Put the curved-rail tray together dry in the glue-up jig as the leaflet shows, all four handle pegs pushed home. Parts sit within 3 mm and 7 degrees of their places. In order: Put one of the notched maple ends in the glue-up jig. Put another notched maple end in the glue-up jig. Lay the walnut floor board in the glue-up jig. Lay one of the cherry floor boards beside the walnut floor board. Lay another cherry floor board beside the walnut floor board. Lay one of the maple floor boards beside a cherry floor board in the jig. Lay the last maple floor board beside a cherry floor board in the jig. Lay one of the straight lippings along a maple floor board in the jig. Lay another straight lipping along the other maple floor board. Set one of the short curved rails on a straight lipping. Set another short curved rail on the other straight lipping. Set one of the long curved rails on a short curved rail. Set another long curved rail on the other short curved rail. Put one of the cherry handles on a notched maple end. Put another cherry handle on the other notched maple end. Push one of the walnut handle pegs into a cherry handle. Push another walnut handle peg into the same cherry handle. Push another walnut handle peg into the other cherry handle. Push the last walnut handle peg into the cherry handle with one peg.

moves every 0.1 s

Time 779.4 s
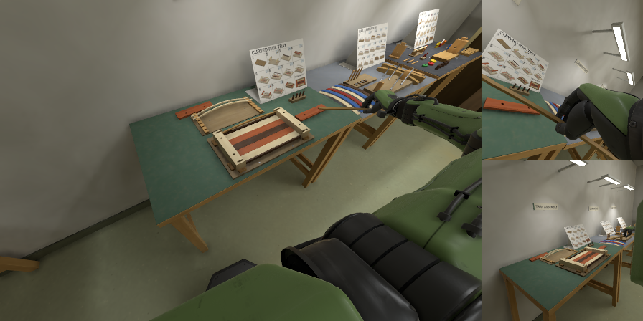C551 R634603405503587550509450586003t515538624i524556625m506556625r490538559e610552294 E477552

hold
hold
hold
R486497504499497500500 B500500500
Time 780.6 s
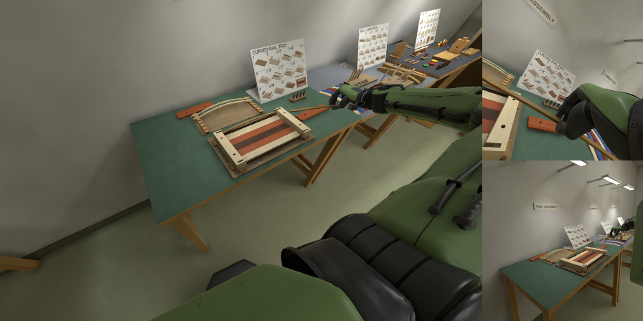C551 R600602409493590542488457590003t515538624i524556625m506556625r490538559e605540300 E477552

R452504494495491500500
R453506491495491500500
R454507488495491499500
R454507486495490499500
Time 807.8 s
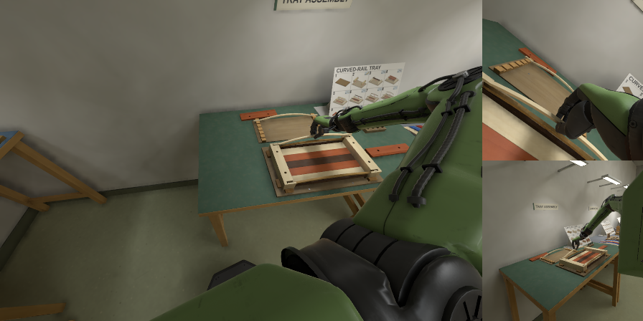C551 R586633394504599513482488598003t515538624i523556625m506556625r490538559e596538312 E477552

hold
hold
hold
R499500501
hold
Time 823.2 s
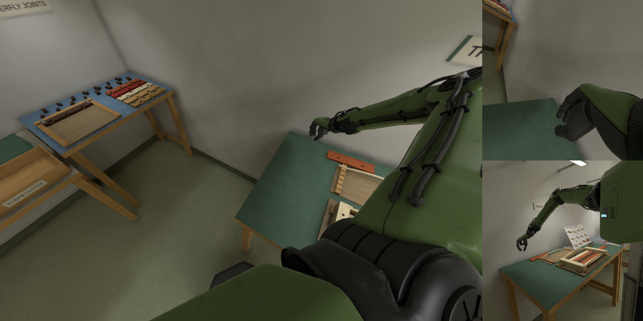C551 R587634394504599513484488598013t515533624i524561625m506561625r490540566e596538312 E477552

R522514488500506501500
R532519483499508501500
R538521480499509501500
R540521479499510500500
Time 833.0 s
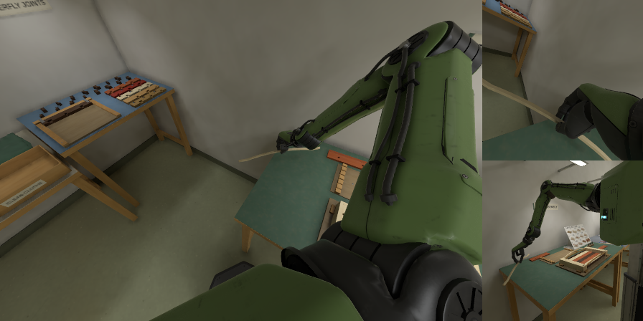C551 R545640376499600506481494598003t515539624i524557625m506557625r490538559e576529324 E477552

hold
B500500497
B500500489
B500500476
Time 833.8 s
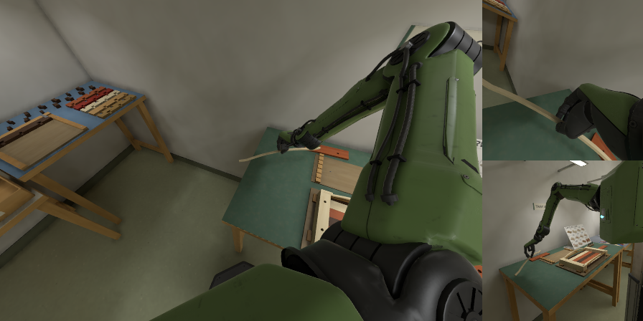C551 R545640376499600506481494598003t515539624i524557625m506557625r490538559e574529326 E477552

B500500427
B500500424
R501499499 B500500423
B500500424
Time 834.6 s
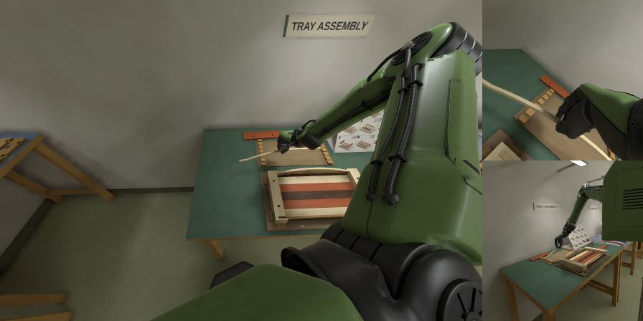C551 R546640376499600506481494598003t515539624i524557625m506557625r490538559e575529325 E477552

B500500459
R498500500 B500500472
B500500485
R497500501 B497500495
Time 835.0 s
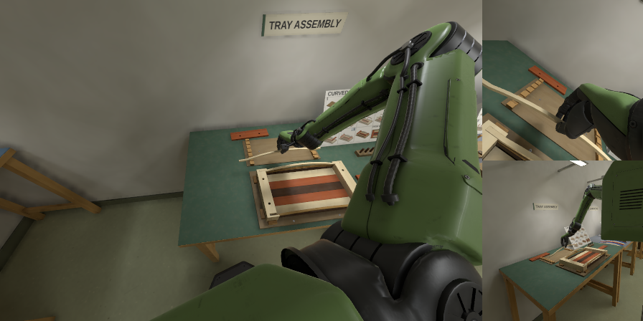C551 R545639376499600506481494598003t515539624i524557625m506557625r490538559e576529324 E477552

B489500499
B477500498
R501498497500500500500 B464500497
B453500495
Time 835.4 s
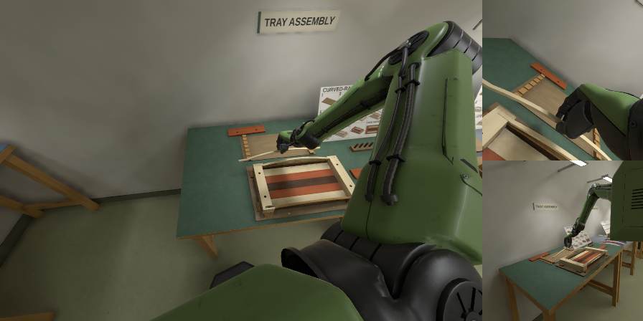C551 R545640376499600506481494598003t515539624i524557625m506557625r490538559e575529326 E477551

B444500494
B439500493
B437500493
R500500500 B437500493
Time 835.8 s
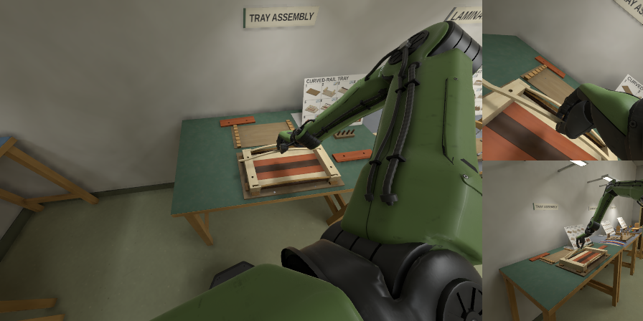C551 R545639376499600506481494598003t515539624i524557625m506557625r490538559e574529328 E477552

B440500493
B446500494
B455500495
B465500496
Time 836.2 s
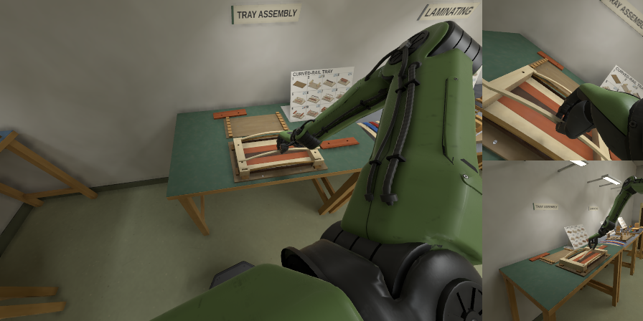C551 R545639377499600506481494598003t515539624i524557625m506557625r490538559e575529327 E477552

B478500497
B491500499
hold
hold
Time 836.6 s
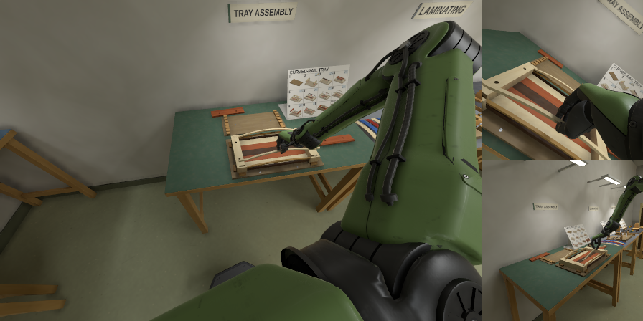C551 R545640376499600506481494598003t515539624i524557625m506557625r490538559e576529324 E477552

hold
hold
hold
hold
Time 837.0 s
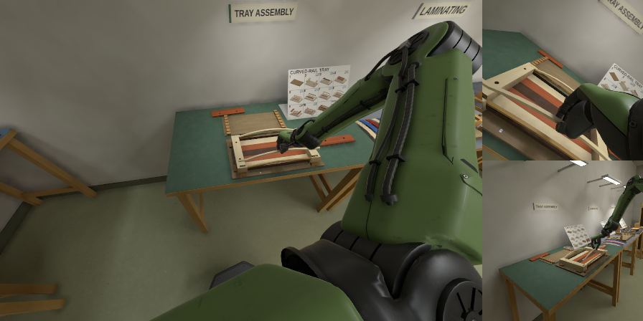C551 R545639377499600506481494598003t515539624i524557625m506557625r490538559e576529325 E477552

hold
R502489498503500503500
R505480496506501505500
R506481494506501505500
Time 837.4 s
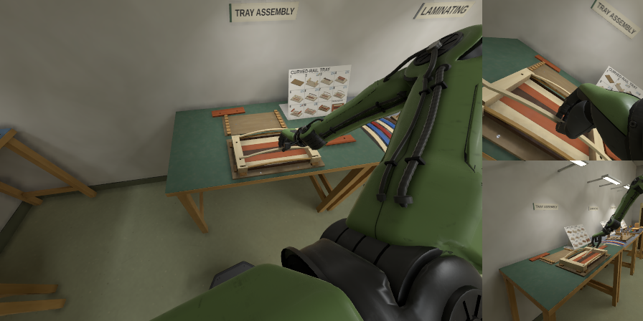C551 R546634376495599512482488598003t515539624i524557625m506557625r490538559e583529320 E477552

R504487496504500504500
R501494499502500502500
hold
hold
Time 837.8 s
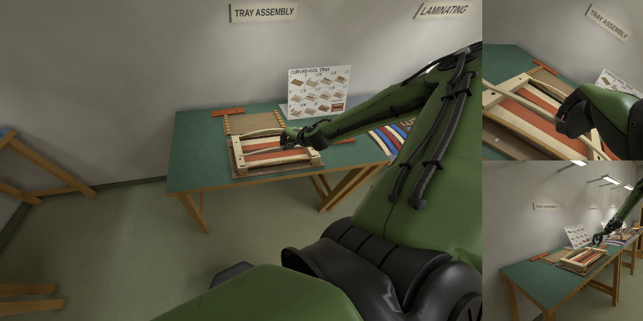C551 R547632375492599514483485597003t515539624i524557625m506557625r490538559e590531315 E477552

hold
hold
hold
hold
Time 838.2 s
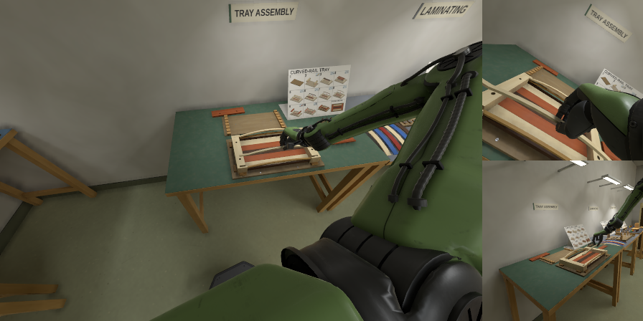C551 R547632375492599514483485597003t515539624i524557625m506557625r490538559e590531315 E477552

hold
hold
hold
R500502499
R500508500e501509499
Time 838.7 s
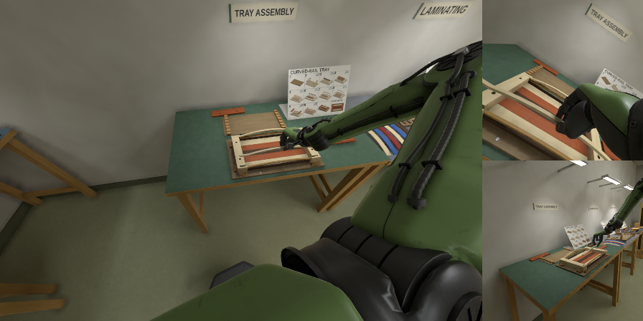C551 R547633375492599514483485597003t515539624i524557625m506557625r490538559e590531315 E477551

R500517500e501518499
R500524500e498522502
R500527500e495521504
R499526501e495521504
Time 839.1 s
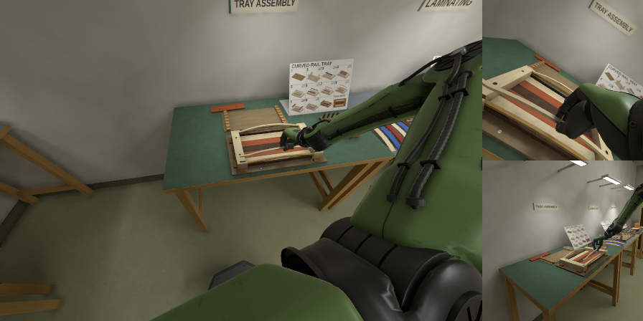C551 R547633375493599513483486597003t515539624i524557625m506557625r490538559e589530315 E477552

R499523501e499522501
R499517500e505523496
Re505513496
hold
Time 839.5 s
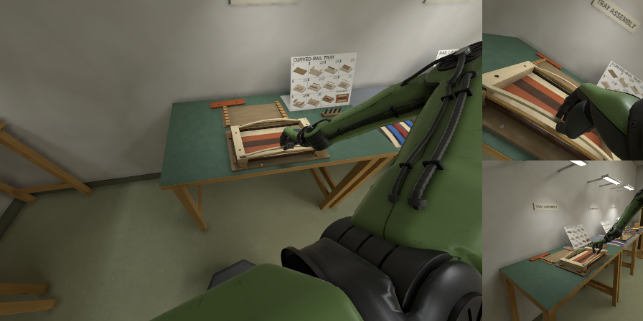C551 R547632375492599514483485597003t515539624i524557625m506557625r490538559e590531315 E477552

hold
hold
hold
R501501500500501500500
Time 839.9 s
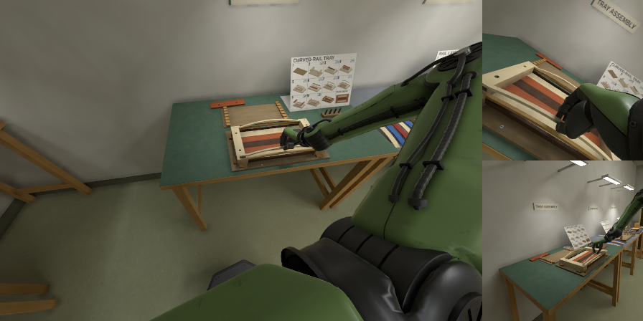C551 R547632375492599514483485597003t515539624i524557625m506557625r490538559e590531315 E477552

R501501499
R500501498500501500500
hold
R500501499
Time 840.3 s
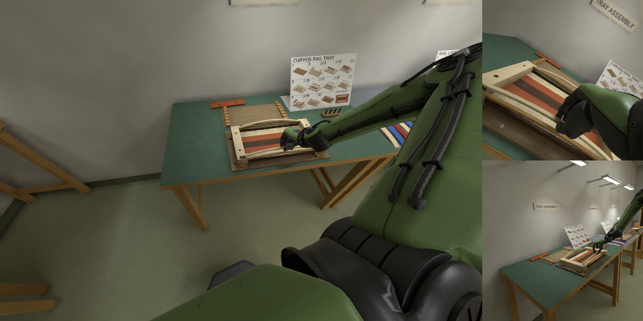C551 R547633375492599514484484597003t515539624i524557625m506557625r490538559e590531315 E477552

R500501499
R500501500500501500500
hold
R499500501500500500500
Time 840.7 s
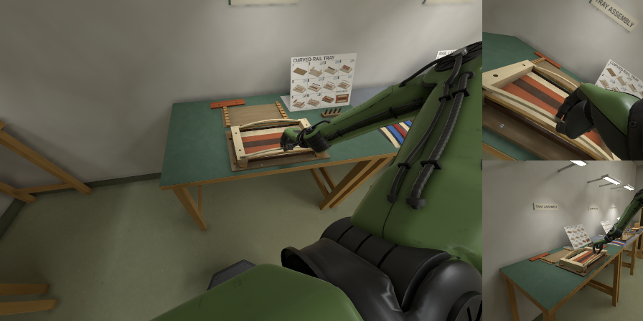C551 R547633374492599514485485598003t515539624i524557625m506557625r490538559e590531315 E477552

R499500501500499500500
hold
hold
hold
R500502500e501503500
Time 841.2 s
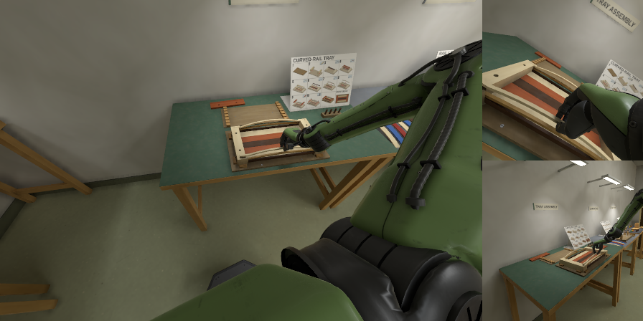C551 R547633375492599514484485598003t515539624i524557625m506557625r490538559e589531315 E477552

R500504500e501505500
R500504500e500504500
hold
hold
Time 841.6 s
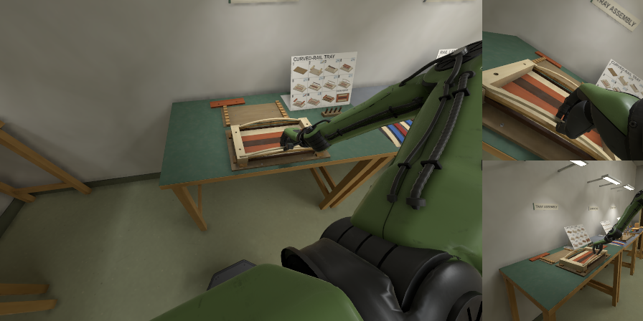C551 R547633375492599514484485598003t515539624i524557625m506557625r490538559e590531315 E477552

hold
R501500500
R502500500501500499500
hold
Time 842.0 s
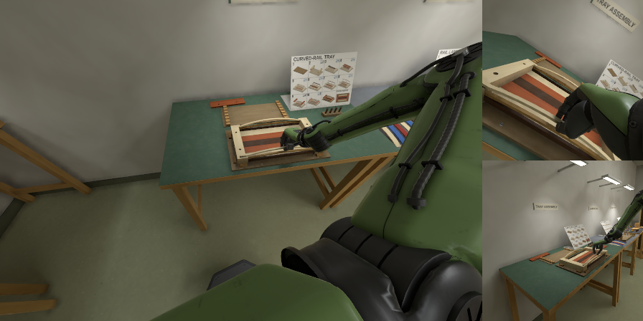C551 R547633375493599515484484597003t515539624i524557625m506557625r490538559e590531315 E477552

hold
R501501500500499500500
R501501499
R501501499500499500500
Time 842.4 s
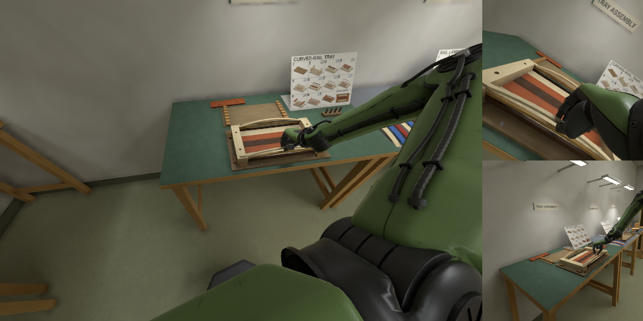C551 R548633374493599514483485597003t515539624i524557625m506557625r490538559e591531315 E477552

R501501499
R500501499500499500500
R500501498
hold
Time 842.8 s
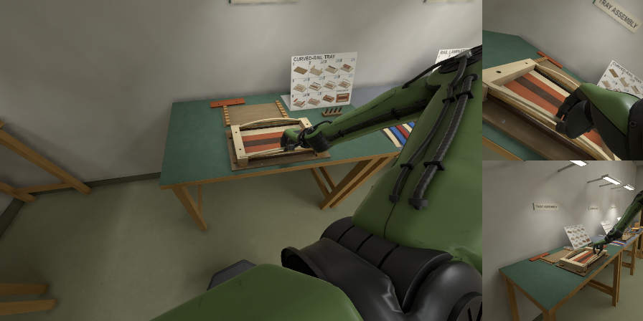C551 R548633374493599514482485597003t515539624i524557625m506557625r490538559e591532314 E477552

hold
R500500501
hold
R500501501500501500500
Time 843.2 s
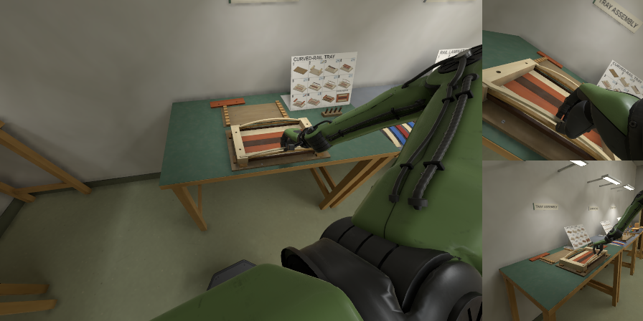C551 R548633374493599514482485597003t515539624i524557625m506557625r490538559e591532314 E477552

hold
R500500500500500500500
hold
R501500500
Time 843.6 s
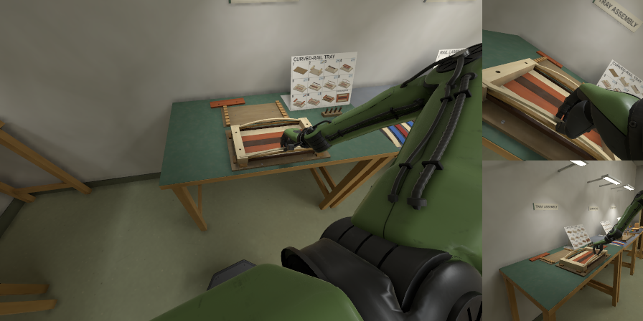C551 R548633374493599514482485597003t515539624i524557625m506557625r490538559e590531315 E477552

hold
hold
R500501500
R500502500
hold
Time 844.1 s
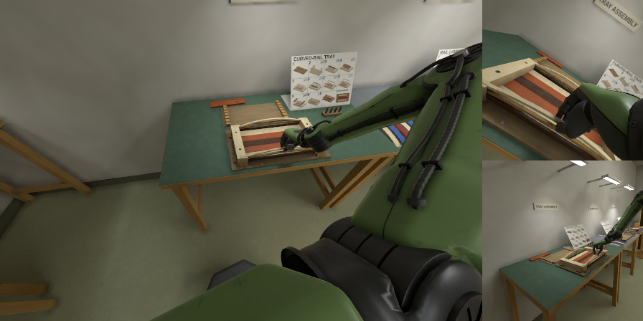C551 R548633374493599514482485597003t515539624i524557625m506557625r490538559e590531315 E477552

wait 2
Rt500507498i499496499m500496499
Rt500501500i500499500m500499500
Rt500499500i500501500m500501500
Rt500498500i500503500m500503500
Rt500497499i500504499m500504499
Rt500497500i500503500
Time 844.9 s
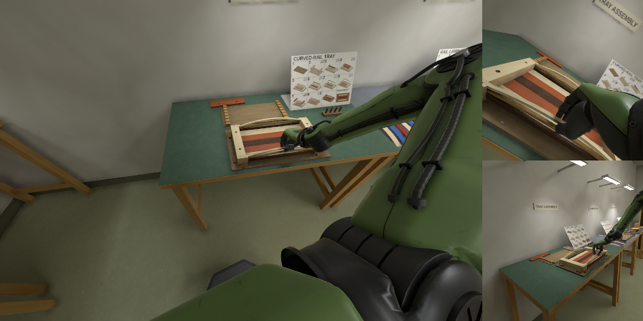C551 R548633374493599514482485597009t515536624i524560625m506560625r490538559e590531315 E477552

Rt500497500i500501500m500501500r500501502
Rr500501504
Rt500498500r500501505
Rr500501505
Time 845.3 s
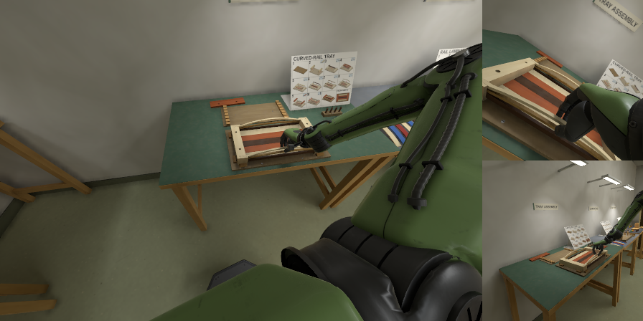C551 R548633374493599514482485597013t515533624i524561625m506561625r490539562e590531315 E477552

hold
Rr500501502
hold
R500498500e499497501
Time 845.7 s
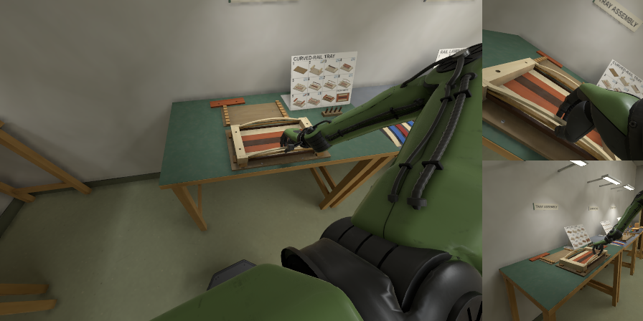C551 R548633374493599514482485597014t515532624i524561625m506561625r490540566e590532315 E477552

R500492500e499492501
R500485500e500485500
R500483500e500483500
R500487499e500487500
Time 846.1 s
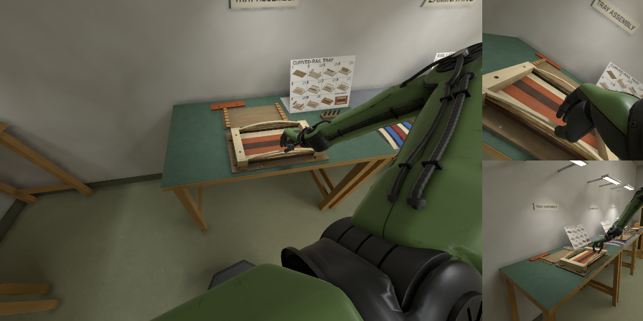C551 R548633375493599514482485597014t515532624i524561625m506561625r490540566e590532315 E477552

Re500494500
hold
hold
hold
hold
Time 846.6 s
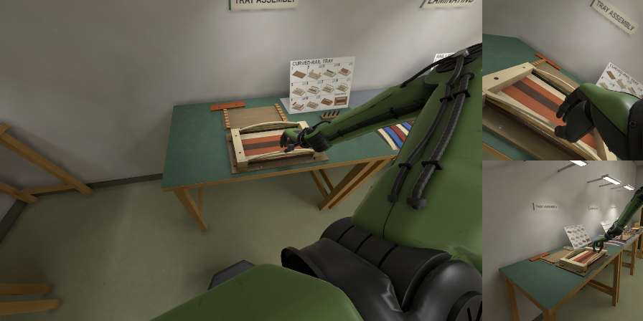C551 R548633374493599514482485597014t515532624i524561625m506561625r490540566e590531315 E477552

R500499500 B500500498
B500500488
B500500473
R501500499 B500500456
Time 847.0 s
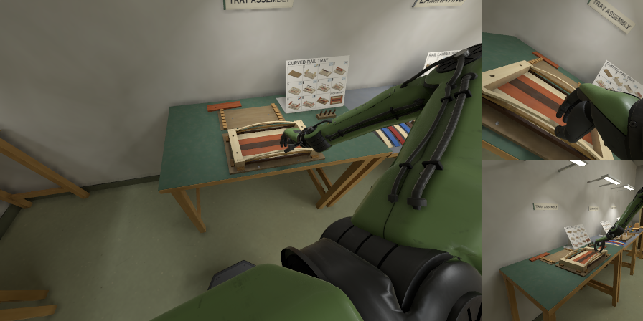C551 R548633374493599514482485597014t515532624i524561625m506561625r490540566e591531314 E477552

R502500499 B500500443
R502500499 B500500435
B500500432
B500500433
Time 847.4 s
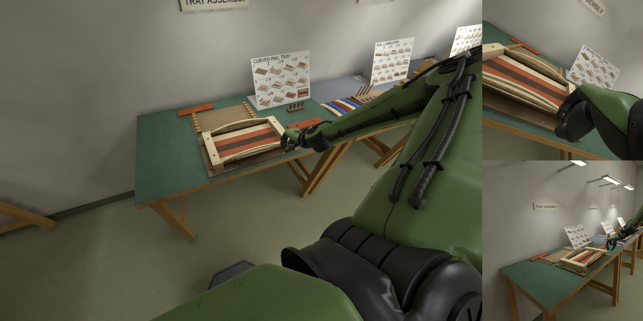C551 R548633374493599514482485597014t515532624i524561625m506561625r490540566e591532314 E477552

B500500439
B500500449
B500500463
B500500481
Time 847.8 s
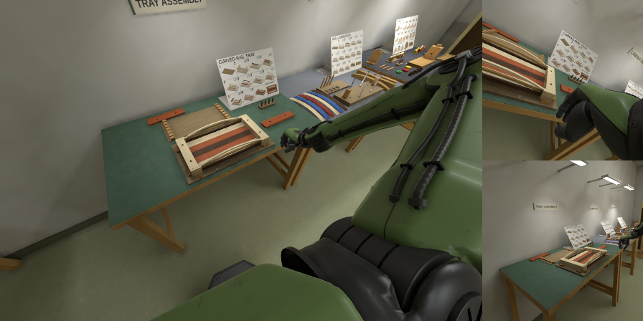C551 R548633374493599514482485597014t515532624i524561625m506561625r490540566e591532314 E477552

R498500500 B502500495
R497500501 B509500501
B520500501
B531500500
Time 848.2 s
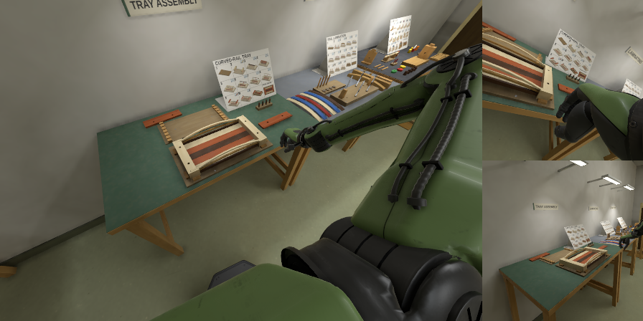C551 R547633375493599514482485597014t515532624i524561625m506561625r490540566e590532316 E477552

R499502503 B541500500
B550500500
B556500499
B561500499
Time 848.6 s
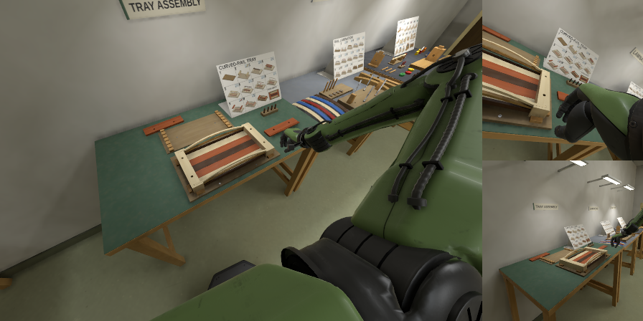C551 R548633374493599514482485597014t515532624i524561625m506561625r490540566e590532315 E477552

B565500499
B567500499
B567500499
B566500499
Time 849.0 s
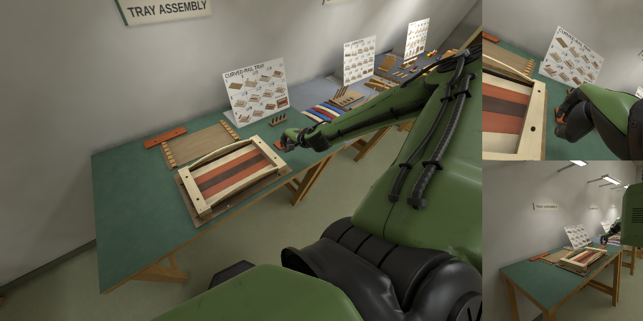C551 R548633374493599514482485597014t515532624i524561625m506561625r490540566e590531315 E477552

B563500499
B558500499
B551500499
B542500499
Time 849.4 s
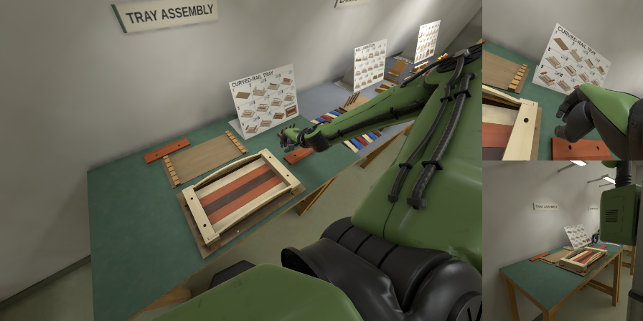C551 R548633374493599514482485597014t515532624i524561625m506561625r490540566e590531316 E477552

B533500499
B523500499
B512500500
hold
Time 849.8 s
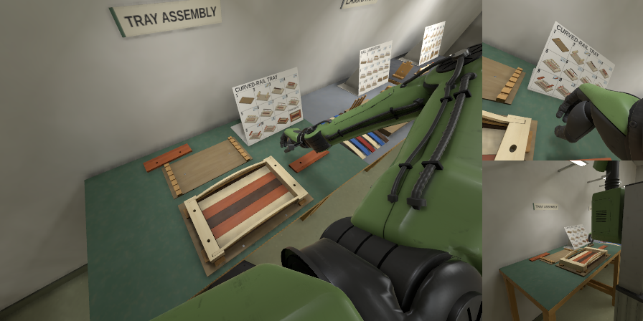C551 R548634374493599514482485597014t515532624i524561625m506561625r490540566e591531314 E477551

hold
hold
hold
hold
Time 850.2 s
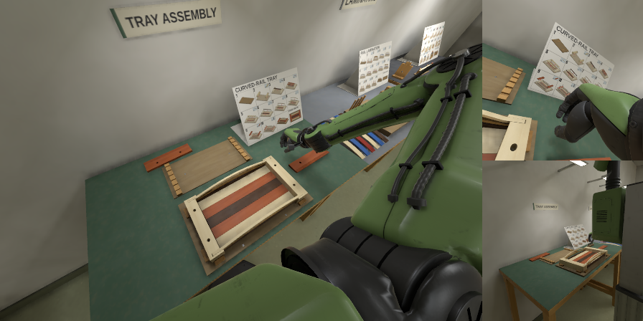C551 R548633374493599514482485597014t515532624i524561625m506561625r490540566e590532315 E477552

hold
hold
hold
R510505501499497499500t500491500i500509500m500509500
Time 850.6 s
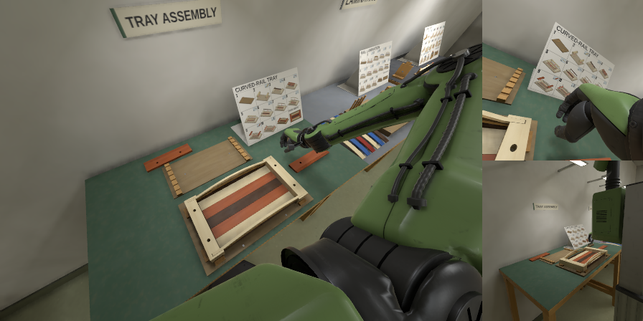C551 R548633374493599514482485597014t515532624i524561625m506561625r490540566e590532315 E477552

R521510503498493498500t500483500i500517500m500517500
R529514505497491498500t500477500i500522500m500523500
R533515505496490498500t500481500i500518500m500518500
R534514505496490497500t500489500
